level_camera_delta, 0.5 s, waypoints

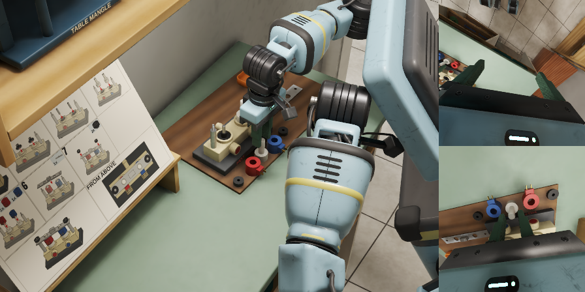R 90 1035 1052, 1 100 0, -62 0 -78, 26. L 169 809 670, 0 100 0, -26 0 -97, 110. Base. Camera 1110, 0 71 70, 100 1 0

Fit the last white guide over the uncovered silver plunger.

R500516500500500500500 B500500500
